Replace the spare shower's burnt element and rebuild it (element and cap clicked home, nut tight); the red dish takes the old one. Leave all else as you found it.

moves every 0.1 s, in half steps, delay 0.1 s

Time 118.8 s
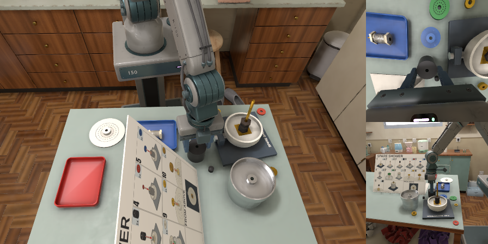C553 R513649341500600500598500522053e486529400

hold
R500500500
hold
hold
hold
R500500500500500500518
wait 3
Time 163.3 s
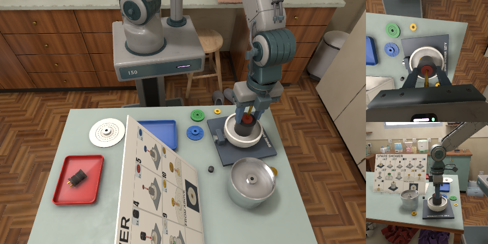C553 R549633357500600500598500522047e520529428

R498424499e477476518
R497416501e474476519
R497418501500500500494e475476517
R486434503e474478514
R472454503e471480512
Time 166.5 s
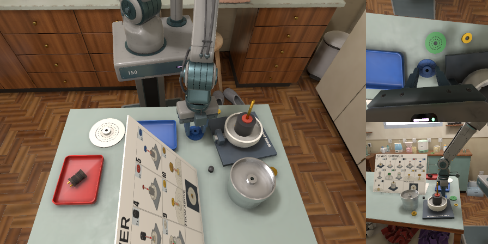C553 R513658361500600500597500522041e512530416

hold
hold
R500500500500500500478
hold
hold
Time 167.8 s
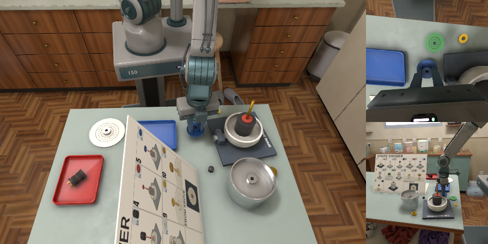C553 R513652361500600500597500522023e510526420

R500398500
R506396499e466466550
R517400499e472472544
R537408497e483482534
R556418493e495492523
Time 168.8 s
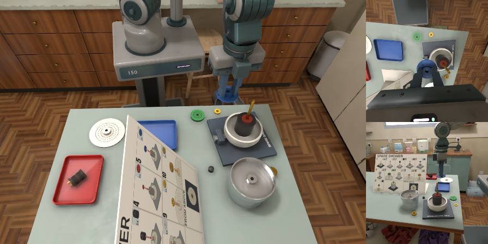C553 R536610358499600500597501522023e508520435

R564490493
R538502496
R518514497
R507516497
R501514498
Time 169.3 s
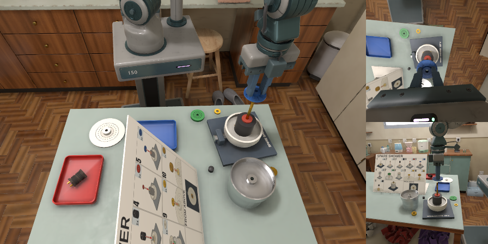C553 R548609357500600500597500522023e512523433

R500508500
hold
hold
R500500500
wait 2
R500506500
R498512499
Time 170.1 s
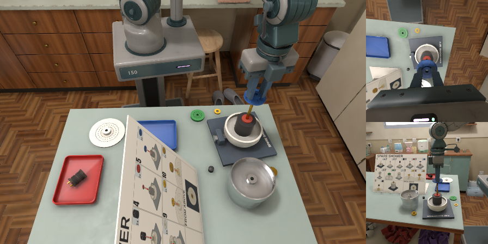C553 R549611357500600500597500522023e513523433

R498514499
R500512500
R500510500
R500508500
R500506500
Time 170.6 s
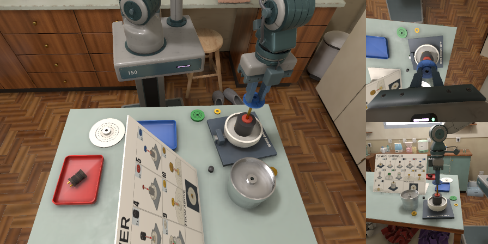C553 R549615357500600500597500522023e514524432

hold
hold
hold
R499514502
R500528500
R500544500
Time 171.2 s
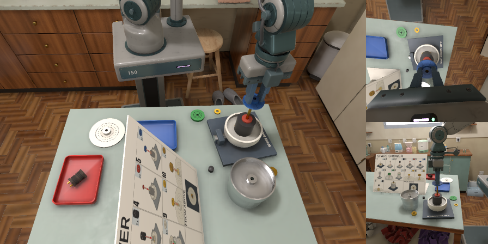C553 R548617357500600500597500522023e515525431

R500552500
R500554500e520518491
R500554500e521518490
R500542500e515514491
R500528500e510508492
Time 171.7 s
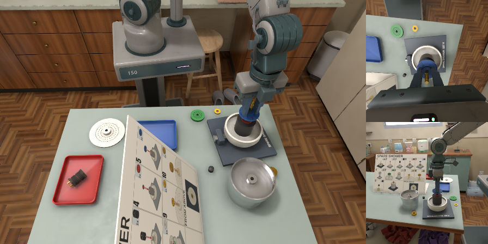C553 R549629357500600500597501522023e519528429

R500516500e505506496
R500508500e501502498
Re500502500
hold
hold
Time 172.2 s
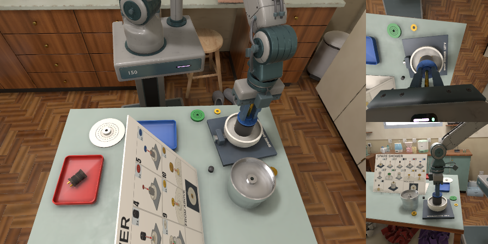C553 R548633357500600500597500522023e520530428

hold
R500500500500500500518
hold
hold
hold
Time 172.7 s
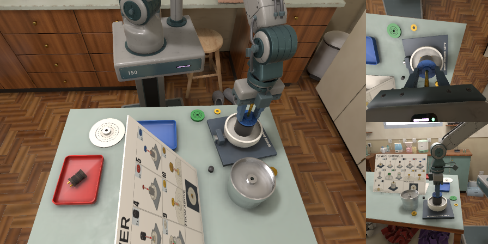C553 R548633357500600500597500522041e520530428

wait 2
R500484500
R500466500
R500444500
R497432501
R497424501
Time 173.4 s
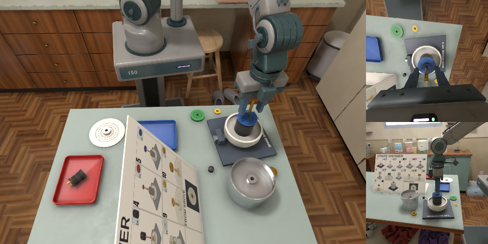C553 R549623357500600500597500522041e517527430

R498426499
R499440490
R498462477
R497492456
R496520438e526534455
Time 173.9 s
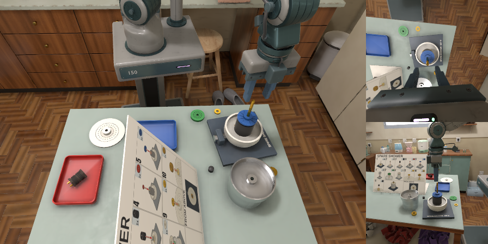C553 R548610354500600500597500522041e513524431

R497538422e533546440
R496544412e529554431
R494544409
R493546410
R495546411
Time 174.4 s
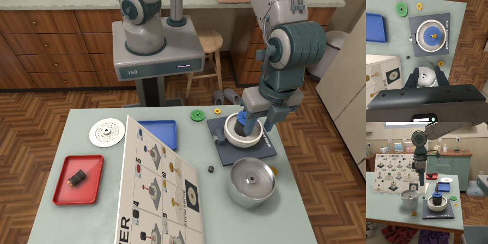C553 R547620333500600501597500522041e520536416

R497546415
R497544427
R498542447
R498536470
R500530486
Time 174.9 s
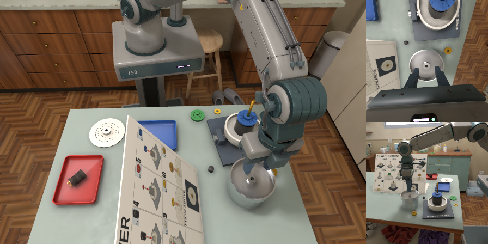C553 R546632315500600501598500522041e521554397

R500518496
R500508500
R500500500
hold
hold
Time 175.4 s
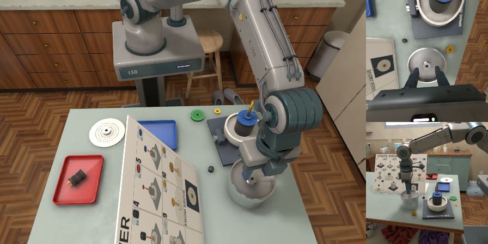C553 R546635314500600500598500522041e521555396

hold
R500516500
R500532500
R499538502
R497530501
R500518500
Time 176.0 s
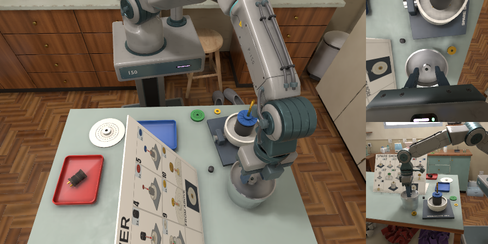C553 R546641314500600500598500522041e522557395

R500510500
hold
hold
R500498500500500500460
hold
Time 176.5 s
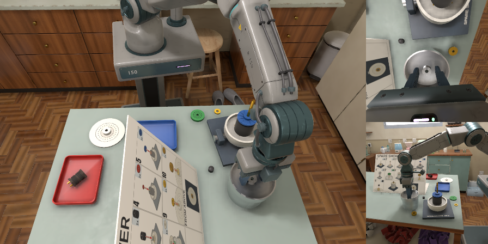C553 R546643314500600500598500522041e522557395

hold
hold
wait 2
R500482500e503496507
R500462500e501490510
R500432500
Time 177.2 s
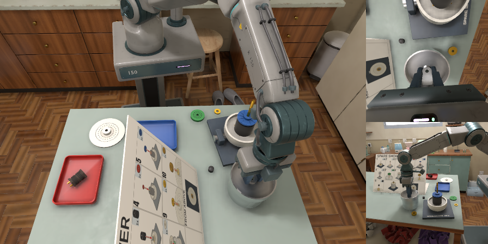C553 R546641314500600501598500522023e522557395

R497410501
R497394501
R498388506
R500390519
R500396533
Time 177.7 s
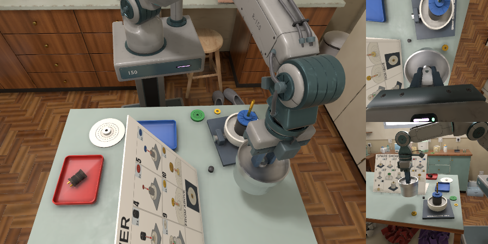C553 R546617315500600500598500522023e518550398

R502408556
R502422575e496434573
R505442593e495430589
R506458603e488432594
R505470608e479436593
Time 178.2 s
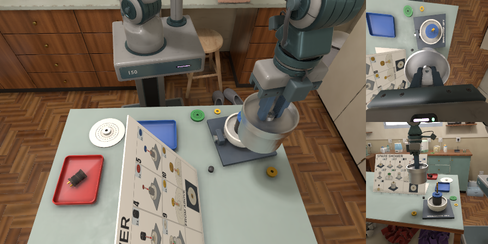C553 R547596335500600500597500522023e515531417

R505476605
R504482590
R504490571
R502502546
R501514524
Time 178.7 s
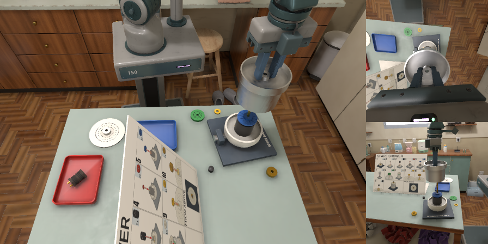C553 R548592355500600500597500522023e509521432

R500516507
R500512500
R500506500
hold
hold
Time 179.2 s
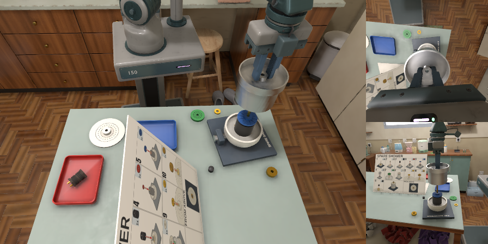C553 R548596357500600500597500522023e509520434

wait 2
R498512499
R499526497
R501542498
R500550500
R499554502
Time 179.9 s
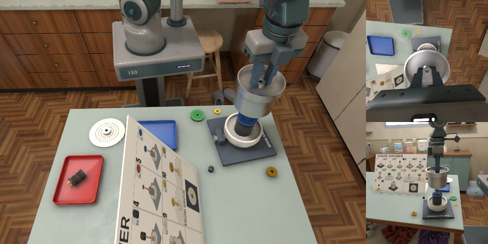C553 R548603357500600500597500522023e510522433

R500550500e517512496
R500540500e515510498
R500530500e511506498
R500518500e507504497
R500512500
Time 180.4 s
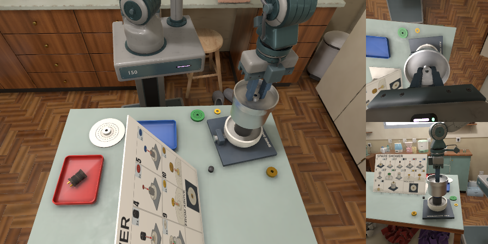C553 R548613357500600500597500522023e513524432

R500508500
R500508500
hold
hold
hold
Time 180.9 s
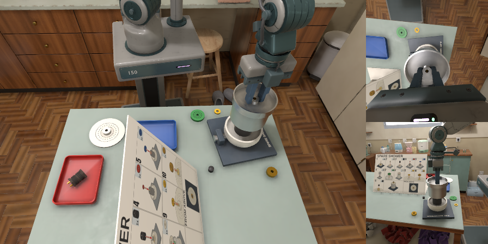C553 R549615357500600500597500522023e514524432

R499516502
R499534502
R500552500
R501556498
R500548500
R500540500
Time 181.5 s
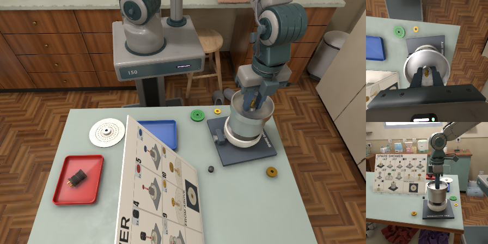C553 R548624357500600500597500522024e517527430

R499518502
R500516500
hold
hold
R502510501
R502502501
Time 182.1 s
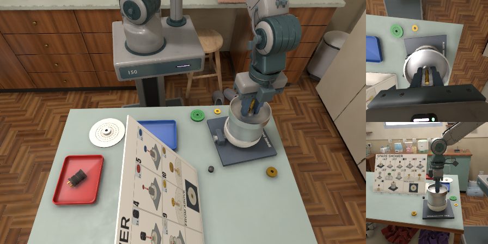C553 R548628357500600500597500522023e518528429

R502498501
R500492500
hold
R500492500
hold
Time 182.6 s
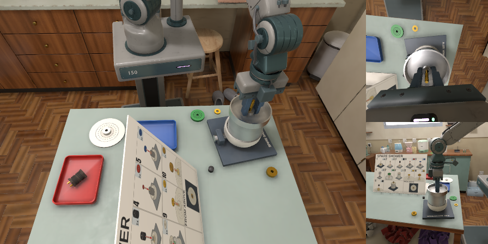C553 R548627357500600500597500522023e517528429

hold
hold
R499498502503500499500
R499498502504500500500
R500498500506500502500
hold
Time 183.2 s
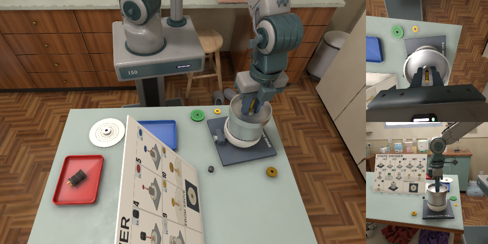C553 R548627357499600502597500522023e518528428

R500500500504500500500
hold
hold
hold
R497500501
hold
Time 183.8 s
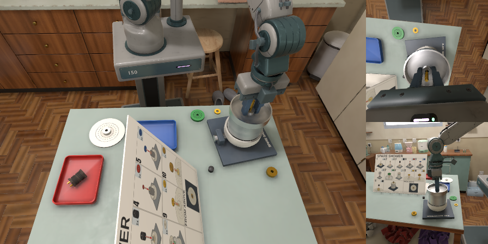C553 R549627357499600505597500522023e518529427

R497504501
R500508500
hold
hold
hold
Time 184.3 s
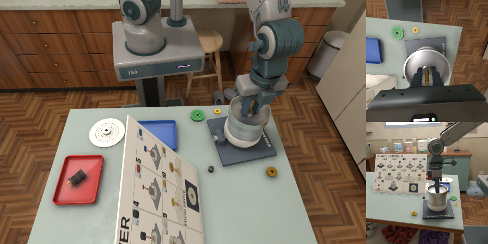C553 R548628357499600505597500522023e518529427

R499504502
R500510500
R500512500
R500508500
hold
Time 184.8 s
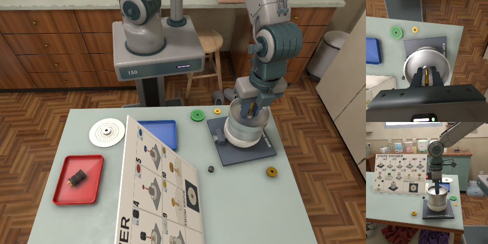C553 R548630357499600505597500522023e519530426

hold
R499502502500500500518
hold
hold
R500502500
hold
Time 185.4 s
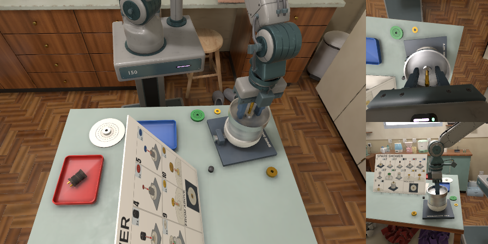C553 R548630357499600504597500522041e519529426

hold
R500490500e503500507
R500474500
R500454500
R497440501
R497432501
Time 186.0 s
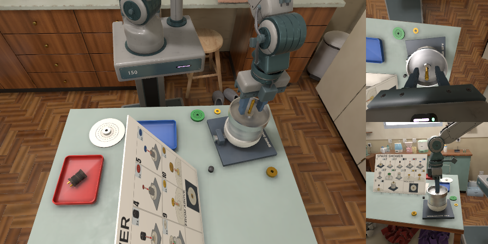C553 R548622357499600504597500522041e517527429

R497432501500500500524
R490446505
R480464513
R462492526
R446518537498500499500
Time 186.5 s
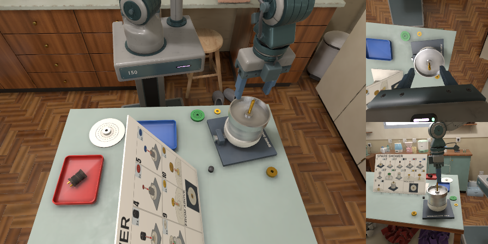C553 R546611359499600504597500523065e512523432

R431536546
R426542550
R426548550497500501500e461476528
R428554549
R436564545
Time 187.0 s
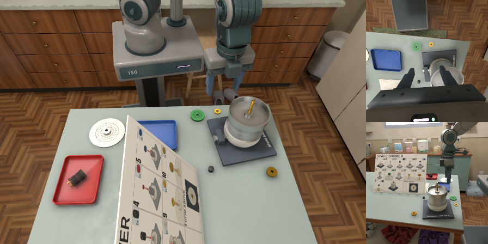C553 R528620370500600502597500523065e501516438

R445574538498500499500
R458586528
R468590520497500501500
R481592512
R490584505
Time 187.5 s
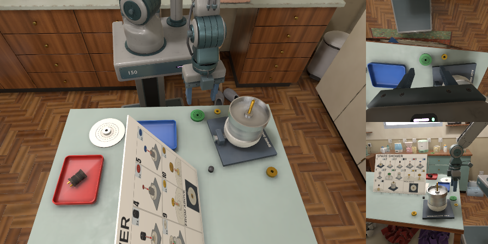C553 R516641378500600501597500523065e500516436

R496564502
R500542500498500499500
R500520500
R500508500
hold
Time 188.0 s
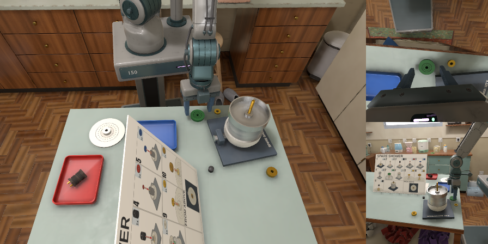C553 R515653379500600500597500522065e507521428

hold
hold
R498510499
R498522499e517514487
R498526499e519516486
R501522498e511512486
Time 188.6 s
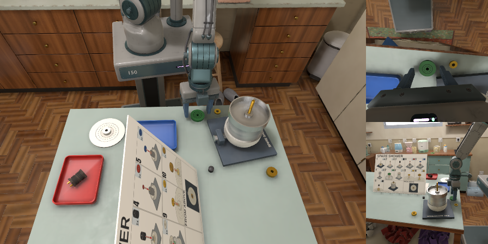C553 R515657379500600500597500522065e509524426

R500514500e505508489
R500508500e503504492
Re500502496
hold
hold
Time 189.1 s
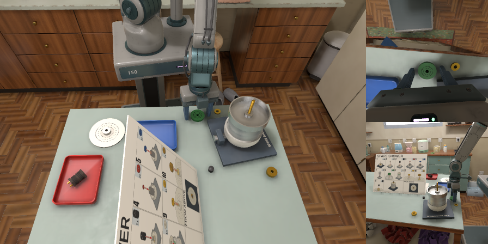C553 R515659379500600500597500522065e510525424

R500500500500500500477
hold
hold
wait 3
R500484500
R500464500
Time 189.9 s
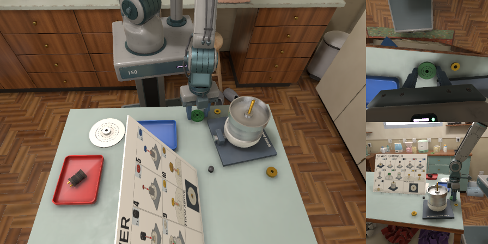C553 R515659379500600500597500522047e510525424

R504438498
R508422495
R517408487
R528404482
R540408474
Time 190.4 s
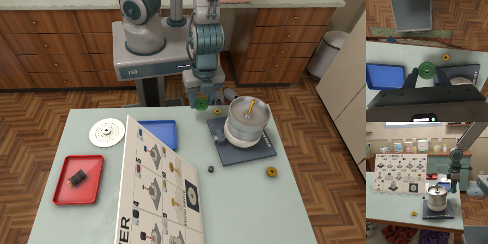C553 R518641377500600500597500522047e504518434

R549414467
R558422461
R564428458
R566432456e529516495
R567432455
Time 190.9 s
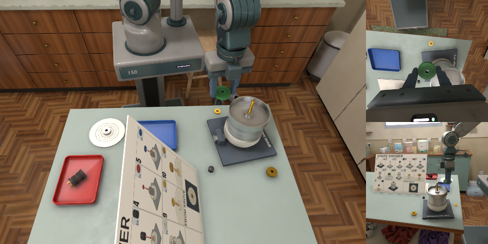C553 R534618367500600500597500522047e504517438

R564436458
R560444462
R547468471
R534494476
R521516485
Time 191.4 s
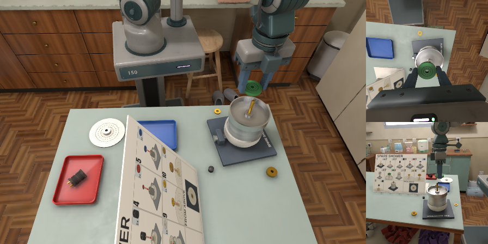C553 R546607358500600500597500522047e510521435

R510528492
R501524498
R500516500
R500508500
hold
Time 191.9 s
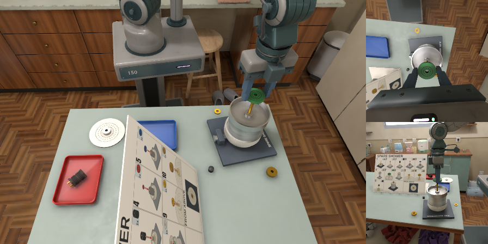C553 R549612357500600500597500522047e513523432

hold
hold
hold
R500506500
R500512500
R500514500
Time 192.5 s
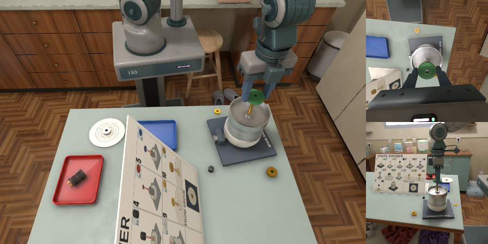C553 R548613357500600500597500522047e513524432

R500512500
R499510502
R499508502
R500506500
R500502500
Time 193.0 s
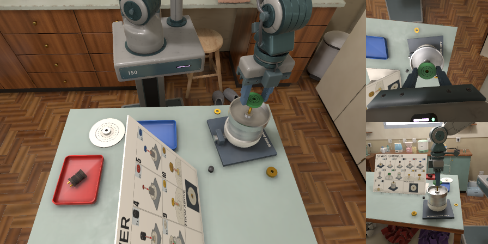C553 R548616357500600500597500522047e514524432

hold
hold
R500512500
R500528500
R500542500
R500546500
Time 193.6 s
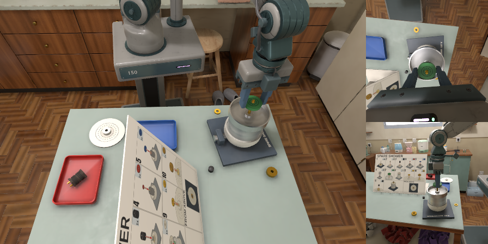C553 R549621357500600500597500522047e515526431

R500538500
R500528500e514510497
R499516502
R500510500
R500504500
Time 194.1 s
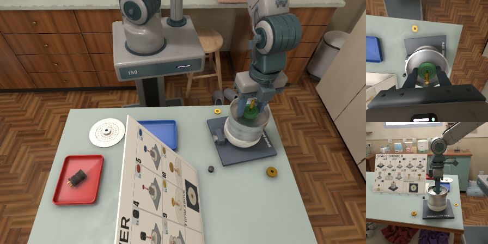C553 R548628357500600500597500522047e518528429

hold
hold
R500500500500500500518
hold
hold
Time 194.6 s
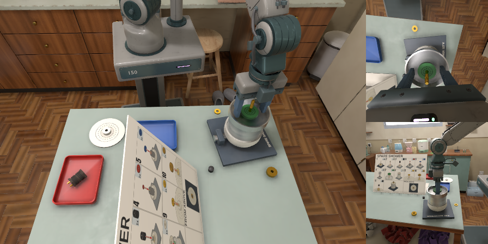C553 R549628357500600500597500522065e518528429

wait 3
R500490500
R499476502
R499460502
R500450500
R500444500
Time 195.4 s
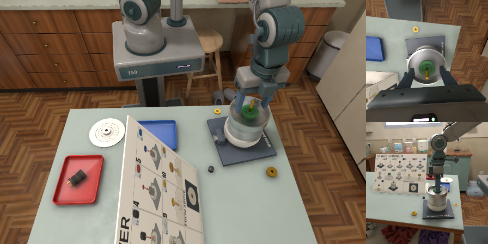C553 R548621357500600500597500522065e516526431

R497440501500500500478
R486436500
R469440500
R442470501
R417504504
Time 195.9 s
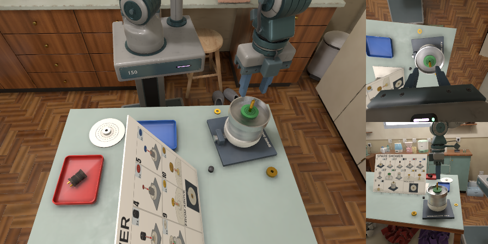C553 R543607357500600500597500522043e508520434

R402530504e464480505
R395540505e467484503
R394546504
R394546504
R394544504
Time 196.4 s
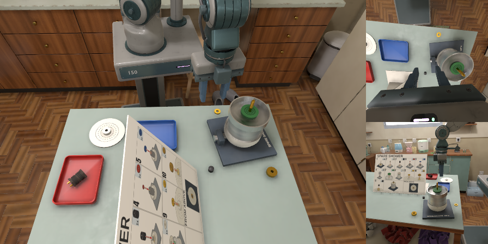C553 R516617358501600500597499522043e499516434

R395544505
R394544504
R394544504
R394542504
R395544505e484506469
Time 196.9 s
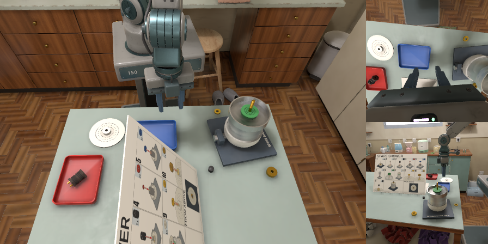C553 R492627359501600500597499522043e493515430

R395544505e486510463
R394544504
R394542504
R394542504
R395542505501500503500
